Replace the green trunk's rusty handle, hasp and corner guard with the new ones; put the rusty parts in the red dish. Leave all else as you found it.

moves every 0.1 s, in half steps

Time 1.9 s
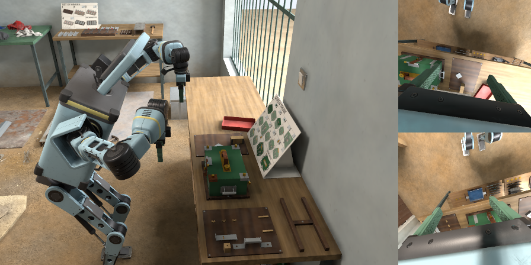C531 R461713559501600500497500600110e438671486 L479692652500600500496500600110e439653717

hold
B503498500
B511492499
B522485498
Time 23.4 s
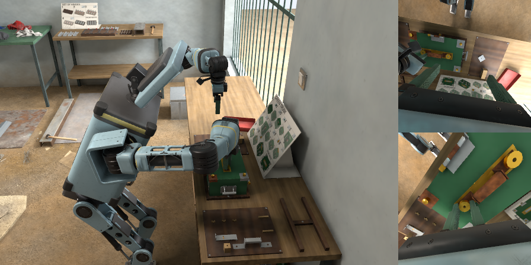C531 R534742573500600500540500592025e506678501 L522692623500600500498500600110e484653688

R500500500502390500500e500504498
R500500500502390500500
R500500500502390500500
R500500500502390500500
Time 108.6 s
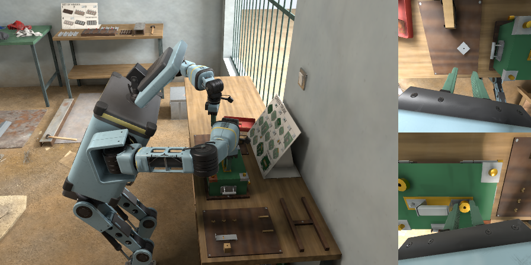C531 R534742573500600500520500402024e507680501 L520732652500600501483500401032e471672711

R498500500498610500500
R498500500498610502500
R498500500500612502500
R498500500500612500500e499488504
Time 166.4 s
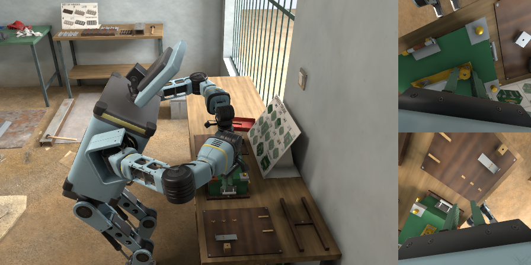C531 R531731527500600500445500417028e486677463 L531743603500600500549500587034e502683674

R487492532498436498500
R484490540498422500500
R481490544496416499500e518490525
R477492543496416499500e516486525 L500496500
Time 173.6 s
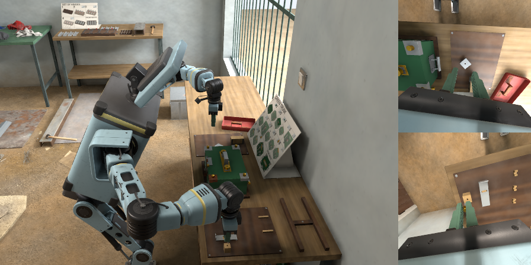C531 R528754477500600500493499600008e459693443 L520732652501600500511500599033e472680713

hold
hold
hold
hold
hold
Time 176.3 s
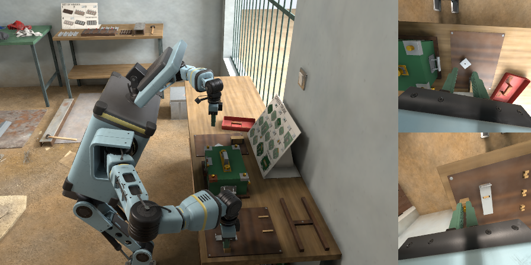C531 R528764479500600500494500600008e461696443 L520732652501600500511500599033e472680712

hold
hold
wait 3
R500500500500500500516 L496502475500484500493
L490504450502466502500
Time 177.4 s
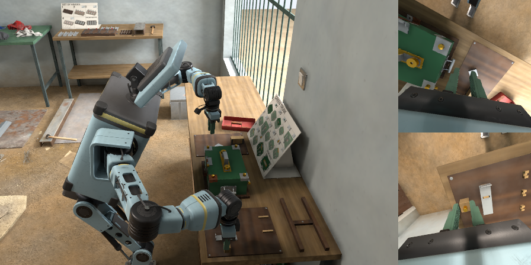C531 R528764479500600500494500600024e461696443 L516734632498600502465498594026e485678701

R500478500500508502500 L487508401502434500500e556484428
R498460502499518506518 L489508401500434498500e553488423
R495468507496542512500 L491508401500434498500e549488419
R493488509493564517500 L492510399500436498500e544490414
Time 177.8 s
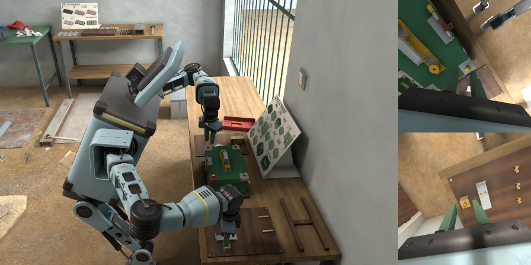C531 R527758480495600499511501599043e462695444 L513735610497600503424496565026e496675683

R492496511489574520500 L494510400501436496500e538490411
R490498511487576520500 L494512400499434496500e532494412
R490498511485576520500 L493512402497434495500e526496413
R488496510481574519500 L495512406497436495500e521498416
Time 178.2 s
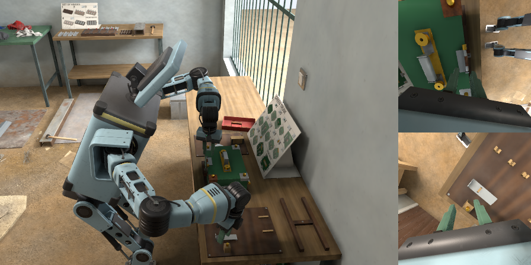C531 R525758482479598498562515577042e469695448 L512738588499600502402498522026e503673663

R488494512479574519500 L498508425496448497500e513498431
R488496512477574519500 L499506445496462497500e508500453
R490496513473572518500 L498504473498480498500e504500476
R488496512471572518500 L499502492e503500492
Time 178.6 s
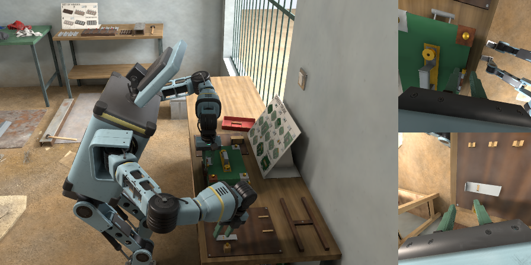C531 R523757484464593496589535530042e475695451 L511739576500600500400500492026e505673652

R488496512469570517500 Le502500500
R490496513465570517500
R490496511463568518500
R488498510461566518500
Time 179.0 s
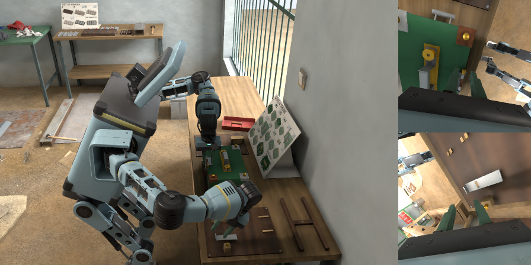C531 R520756487450586497584547472042e480696455 L511739576500600500400500492026e505673652

R488500510457566517500e527484522
R490500511455564517500e528468525
R493500509451562514500e528472527
R491502505449560516500e524480526
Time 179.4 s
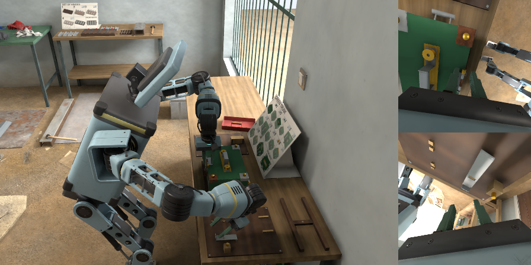C531 R518756489437578496551537423042e485691460 L511739576500600500400500492026e505673652

R493504505447556516500e524488528
R493506503447552514500
R495504503456542511500
R495504503468530509500
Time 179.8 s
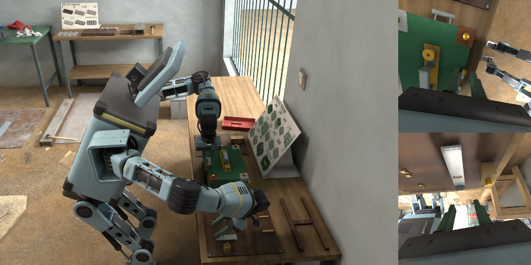C531 R517757490428569495514507401042e490691466 L511740576500600500400500492026e505673652

R498504502483514505500
R500502500
hold
hold
hold
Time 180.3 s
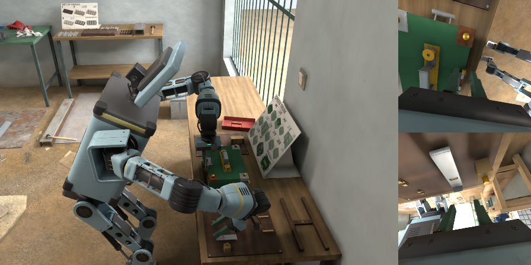C531 R516757490426567495507500400042e491691467 L511739576500600500400500492026e505673652

L500514502
L499526504
L500530502
L502524500
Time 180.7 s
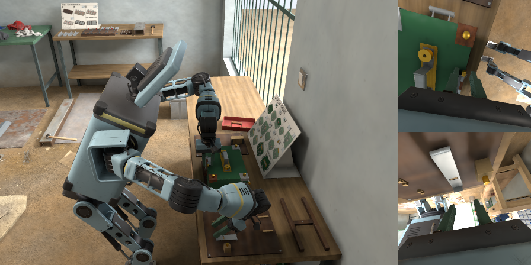C531 R517757490426567495508500400042e491691467 L511744576500600500400500492026e506675652

L500514500
hold
hold
L500500500500500500475
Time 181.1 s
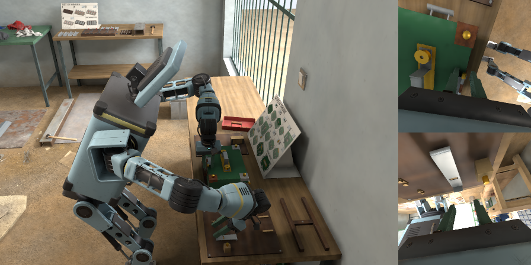C531 R517757490426567495508500400042e491691467 L511746576500600500400500492026e506676652

hold
hold
hold
hold
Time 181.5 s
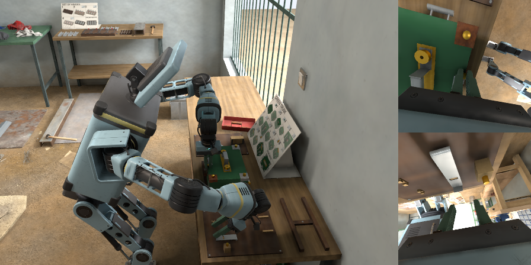C531 R517757490426567495508500400042e491691467 L511746576500600500400500492009e506676652

hold
L502500490
L501500478
L502500472
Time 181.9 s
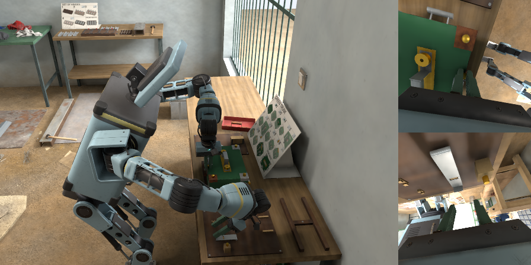C531 R517757490426567495508500400042e491691467 L511746574500600500400500492009e506677650

L502500474
L502500476
L502500474
L504500474
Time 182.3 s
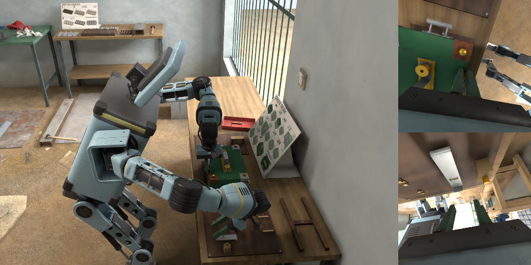C531 R517757490426567495508500400042e491691467 L512746568500600500400500492009e506677644

L502500476
L502498486
L501498496500500500514
L500500500
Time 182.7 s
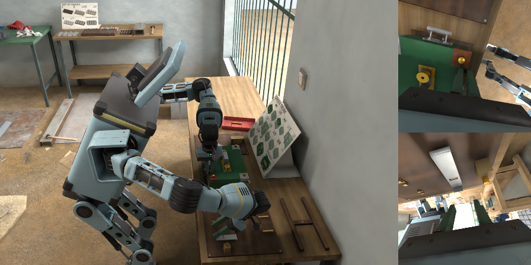C531 R517757490426567495508500400042e491691467 L512745565500600500400500492013e506678641

hold
hold
L500496500500498500500
L498478502498494498500e497480504
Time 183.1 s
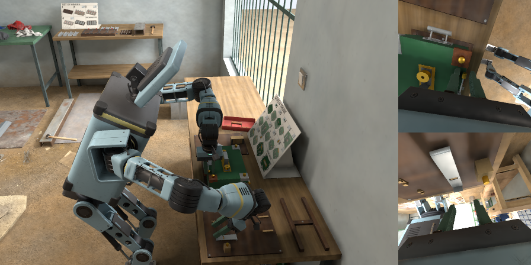C531 R517757490426567495508500400042e491691467 L512745565500600500400500491023e506678641

Re500498500 L495462503497486491514e495464507
L487468506497466483500
L480484509494448477500
L473502514490440474500
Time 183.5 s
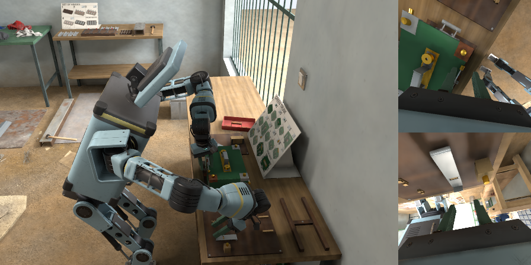C531 R516757490426567495508500400042e491691467 L509740567514599498408512463037e505670643

L473506518488438472500
L471512520486438471500
L472518522484440471500
L476522526480440473500
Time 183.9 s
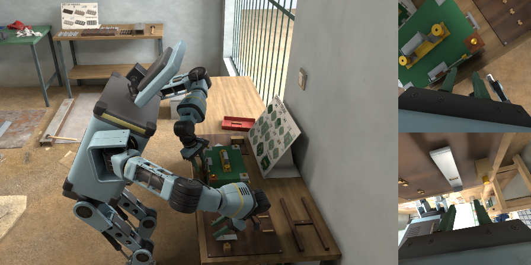C531 R516757490426567495508500400042e491691467 L503743572536593499438523425037e503664642

L477526529478440472500
L483534532476442470500e501508470
L492544535474444470500
L504552539472448471500
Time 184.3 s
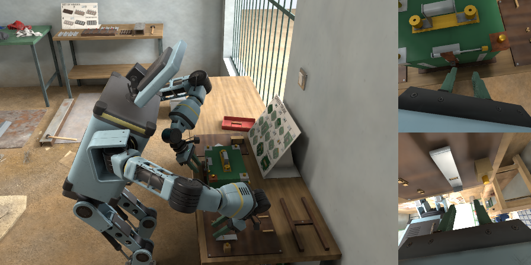C531 R516757490426567495508500400042e491691467 L500751579555583502480515403037e503667637

L512554540472452471500
L513546532477462476500
L512534524482474483500e507536495
L508518513489486490500e503516496
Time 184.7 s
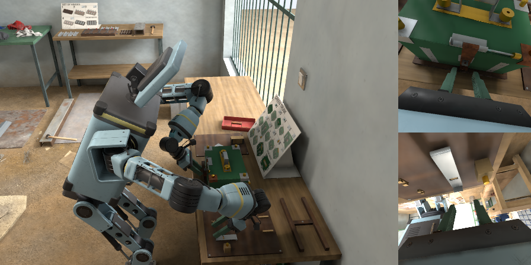C531 R517757490426567495508500400042e491691467 L503760586567574505507500400037e506677635

L501506504
hold
hold
hold
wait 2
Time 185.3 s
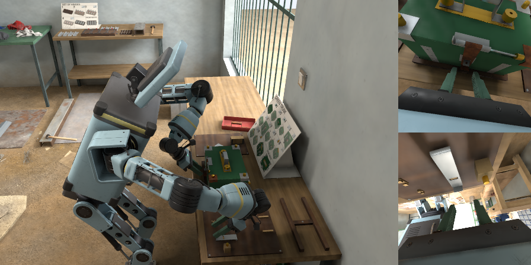C531 R517757490426567495508500400042e491691467 L503760586567574505507500400037e506678635

L510516502500500502500
L518532503
L520532503498498502500
L518522503
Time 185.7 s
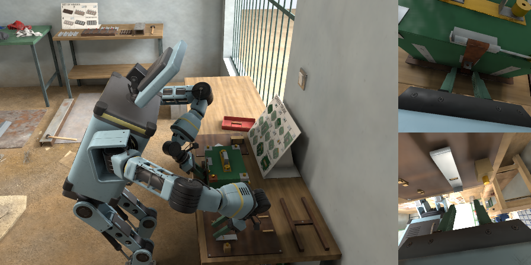C531 R517757490426567495508500400042e491691467 L507766586566575505508499400037e506681636

L510510502500500500500
L502504500
hold
L500500500500500500464
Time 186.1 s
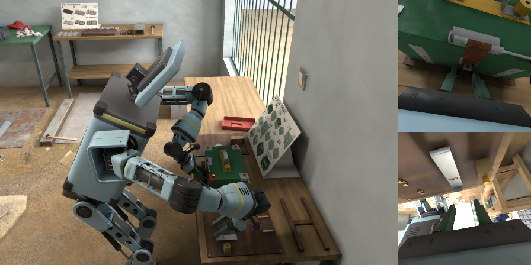C531 R517757490426567495508500400042e491691467 L507767586566575505508499400036e506682637

hold
hold
hold
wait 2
L486500498
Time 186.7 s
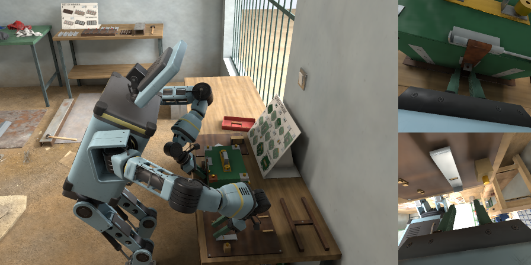C531 R517757490426567495508500400042e491691467 L507767586566575505508499400021e506682637

L472498498
L464488498495496503500e498498489
L461474502493490509500
L472452510484476522500
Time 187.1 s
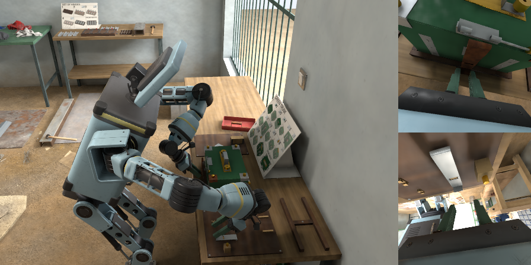C531 R517757490426567495508500400042e491691467 L500764586564577505512496401021e506681635

L485434520477464533500
L492424525474456536500e494466600
L493422529476450537500e487470593
L499424544476444535500e479478604
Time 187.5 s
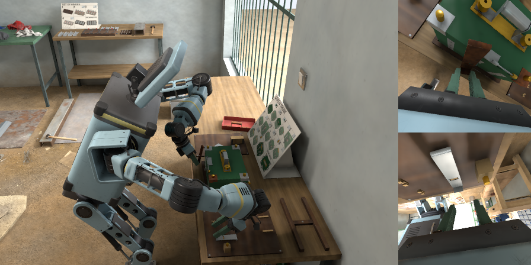C531 R516757490426567495508500400042e491691467 L497748591540591506544487411021e505675655

R500498500 L510430562475440530500e469482621
Re502498502 L522446580476440525500e457494631
L530460592477440517500e444502635
L537474599478444509500
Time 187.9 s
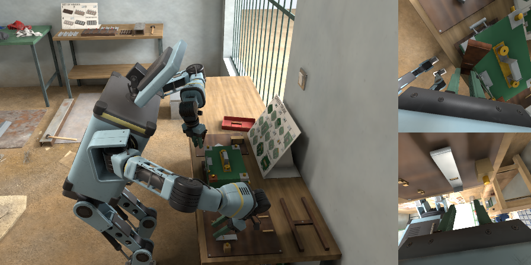C531 R516757490426567495508500400042e491691467 L502736608520598502580485442021e496674683

L543484600479448503500
L545494600480452501500
L547500601482452499500
L549504599482454497500e419522574
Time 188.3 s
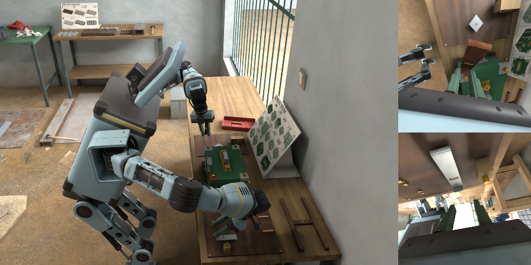C531 R516757490426567495508500400042e491691467 L511734629519598494596480479021e479680707

L551506597483456495500e419522566
L553510598481458493500e423524552
L554514596481458493500
L556516596481460493500
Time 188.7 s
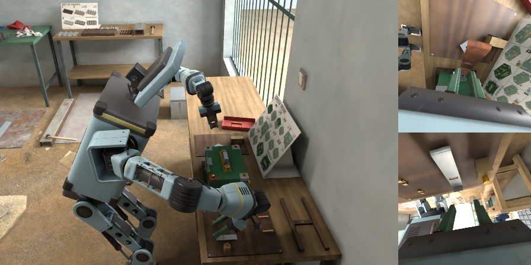C531 R516757490426567495508500400042e491691467 L523736650526596487596476514021e462685719

L558520594481462491500
L558522594481462491500
L558522592481460491500
L562522591479460491500
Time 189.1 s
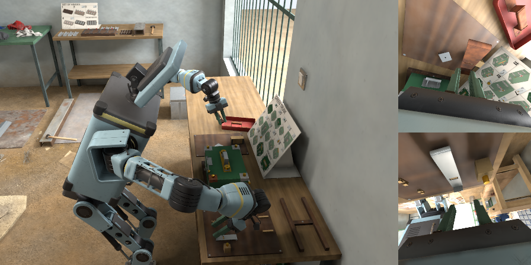C531 R516757490426567495508500400042e491691467 L536740670536591481586476545021e452689723

L565524589480462489500
L567526588480462489500e496506501
L568528584480462489500
L573528578480462487500
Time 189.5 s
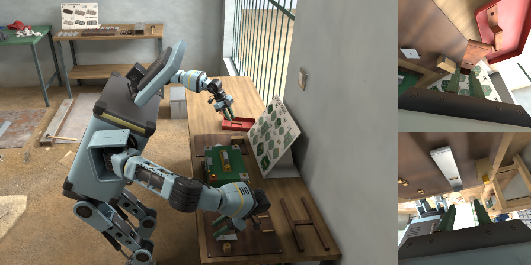C531 R516757490426567495508500400042e491690467 L551746690548585479567480572021e451691724

L577532577480462487500
L581530574480460485500
L582530570478458484500
L585530566478460484500
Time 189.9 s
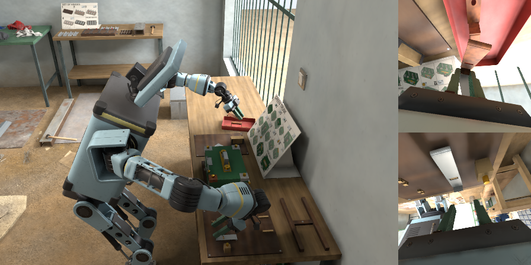C531 R516757490426567495508500400042e491690467 L568753706562576483540488591021e459696721

L583530564478462484500
L569524549480470487500
L549518534485478490500
L528508517493488493500
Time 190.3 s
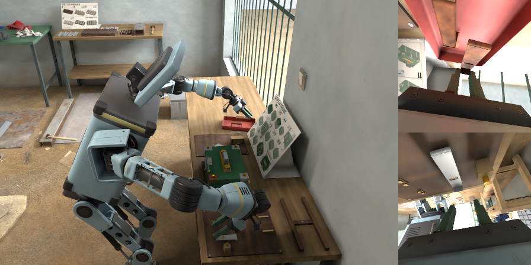C531 R517757490426567495508500400042e491690467 L583758718572568488518499598021e469703714

hold
L503500496
hold
hold
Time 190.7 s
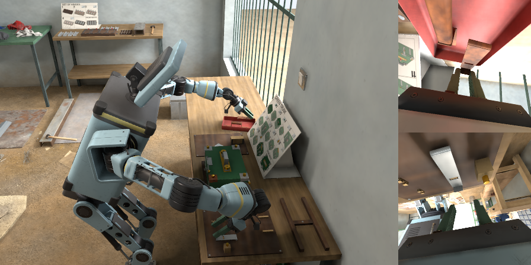C531 R517757490426567495508500400042e491690467 L584758719573567488516499599021e470703713

hold
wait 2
L503524496
L507546493
L507548495
